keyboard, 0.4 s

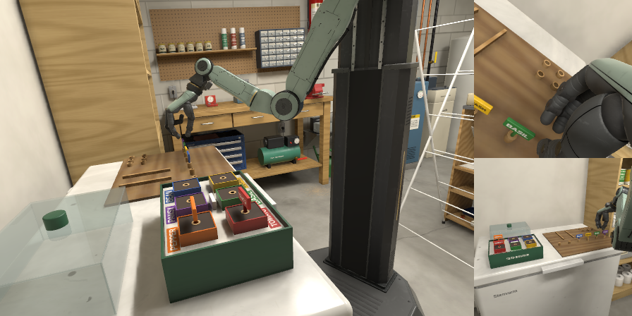R -230 203 1007, 0 100 -1, -96 0 -27, 17, tips 19 38 148, 31 74 150, 9 74 150, -14 48 79. Base. Camera 297, -2 30 95, 100 8 0

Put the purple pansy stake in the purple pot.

> a10 f10 w31
